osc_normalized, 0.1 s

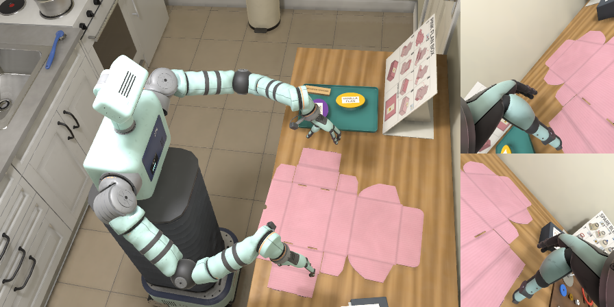R 576 -254 1001, -9 1 -100, 99 -7 -9, 81, tips 13 -10 103, 18 89 104, 3 90 105. L 611 204 1072, -7 0 -100, -100 6 7, 81, tips 13 10 103, 18 -89 104, 3 -90 105. Base. Camera 683 -820 2454, -23 54 -81, 97 21 -13

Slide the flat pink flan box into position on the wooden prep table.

[0.054, -0.006, -0.105, 0.001, 0.004, -0.005, -1.00, 0.000, 0.000, 0.000, 0.000, 0.000, 0.000, 0.000, 0.000, 0.000, 0.044, 0.054, -0.089, 0.000, 0.000, 0.000, -1.00, 0.000, 0.000, 0.000, 0.000, 0.000, 0.000, 0.000, 0.000, 0.000, 0.000, 0.000, 0.000]
